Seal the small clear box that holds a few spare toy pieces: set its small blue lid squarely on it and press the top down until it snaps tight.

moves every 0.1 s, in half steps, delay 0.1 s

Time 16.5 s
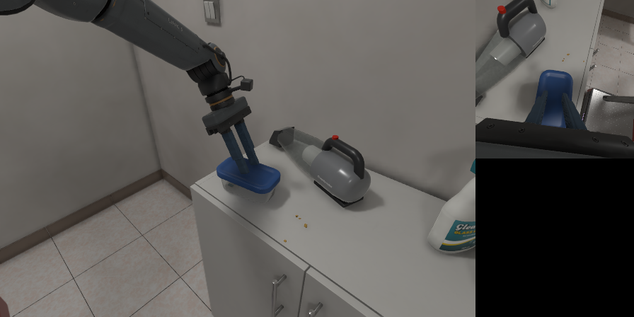C534 R505609403535590476443500418036e430495343

hold
hold
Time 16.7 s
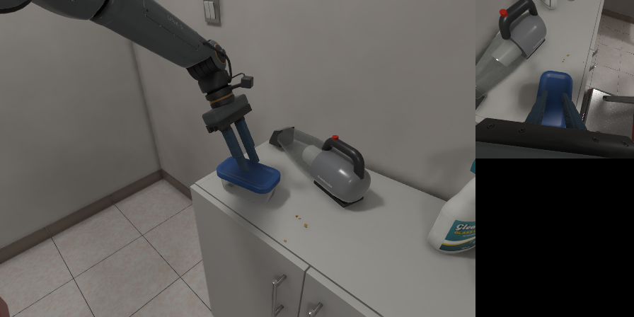C534 R505608403535590476443500418036e430494342

R498490499500500500540
R495474503500500500540
R490450507500500500540
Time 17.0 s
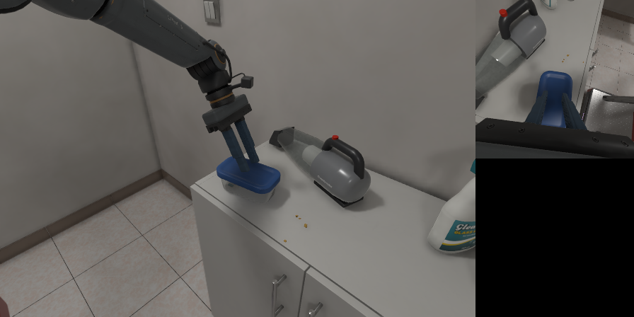C534 R505608403535590476443500418036e430494342

R487432511500500500540
R485418510500500500540
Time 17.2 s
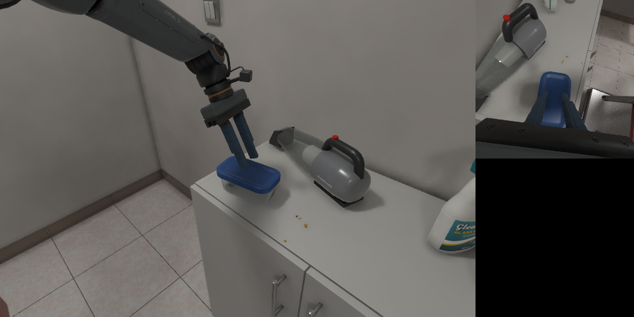C534 R504603403535590476443500418036e429493341

R485422510499500502540
R488440507499500502540
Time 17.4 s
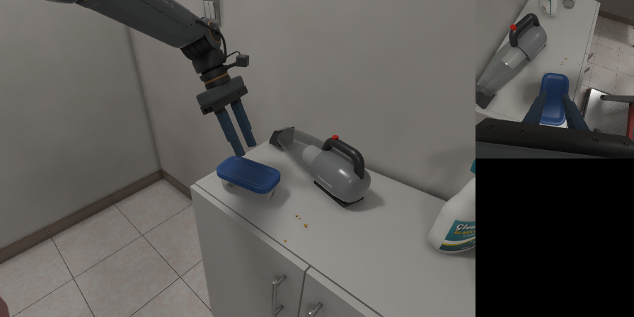C534 R502595404535590476443500418053e427491339

R493464504500500500540
R498484501500500500540
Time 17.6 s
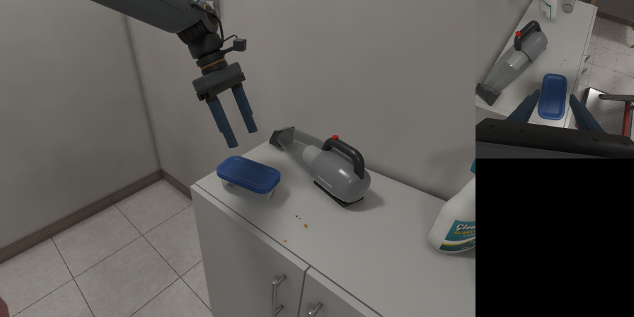C534 R501588405535591476443500418076e425489337

R499496502500500500537
R500500500
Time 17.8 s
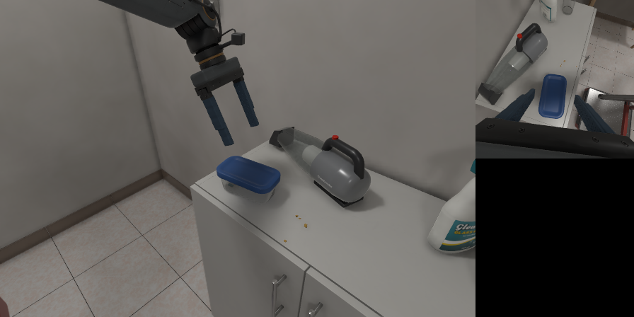C534 R501586405535591476443500418112e425489337

hold
hold
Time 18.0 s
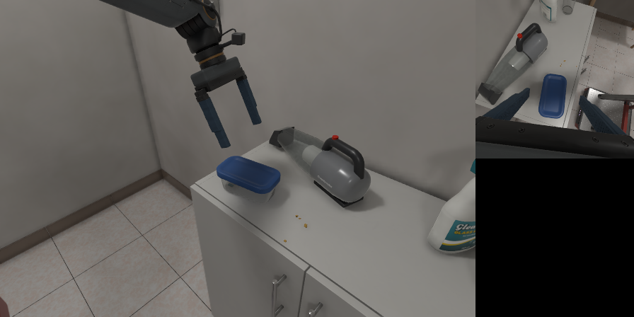C534 R501586406535591476443500418128e425489337

hold
hold
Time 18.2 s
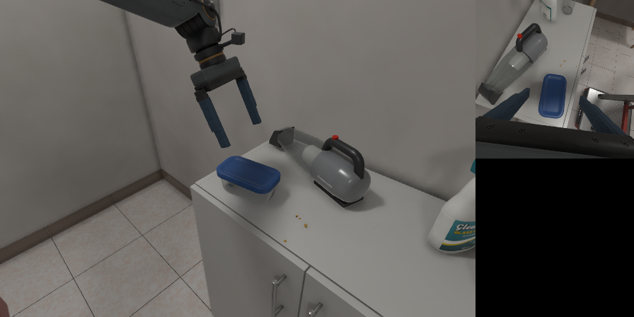C534 R501586405535591476443500418128e425489337

hold
hold
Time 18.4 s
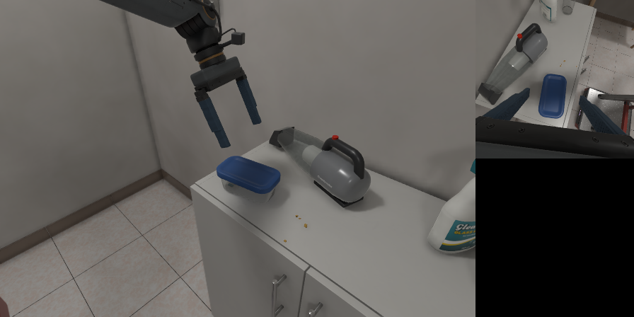C534 R501586405535591476443500418128e425489337

hold
hold
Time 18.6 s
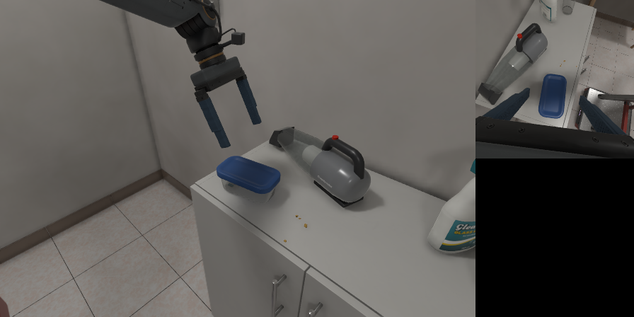C534 R501586405535591476443500418128e425489337

hold
hold
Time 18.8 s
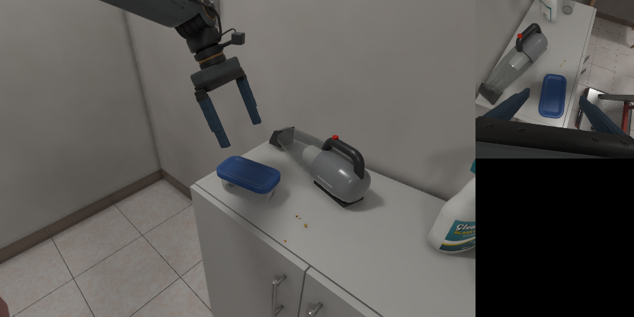C534 R501586405535591476443500418128e425489337

done
